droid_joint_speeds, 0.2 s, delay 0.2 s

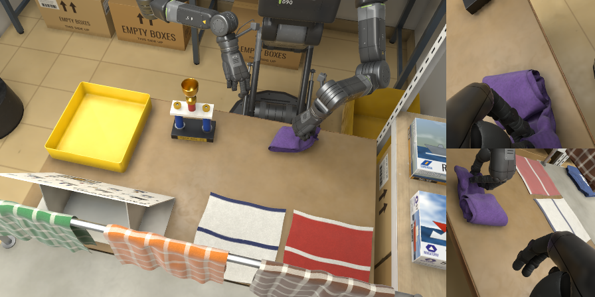R joints 68 63 -66 135 60 -69 40, 385 -172 143, 0 0 -100, 86 51 0, 41, tips 15 19 124, 24 75 126, 6 75 126, -10 40 66, -21 39 60. L joints 52 12 -38 84 51 -105 -37, 487 82 61, -5 37 -93, -14 92 37, 0, tips 15 -35 125, 23 -48 125, 6 -49 125, -10 -43 56, -22 -42 51. Torso joints 296. Base. Camera 1293 -111 1173, -53 -7 -84, -14 99 1

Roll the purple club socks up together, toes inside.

[-0.01, 0.00, 0.00, 0.00, -0.01, 0.00, 0.00, 0.58, 0.000, 0.000, 0.000, 0.000, 0.000, 0.000, 0.000, 0.000, 0.000, 0.000, 0.000, 0.000, 0.000, 0.000, 0.000, 0.37, -0.18, -0.52, -0.37, 0.10, -0.02, 0.21, 1.00, 0.000, 0.000, 0.000, 0.000, 0.000, 0.000, 0.000, 0.000, 0.000, 0.000, 0.000, 0.000, 0.000, 0.000, 0.000, 0.003, 0.000, 0.000, 0.00]
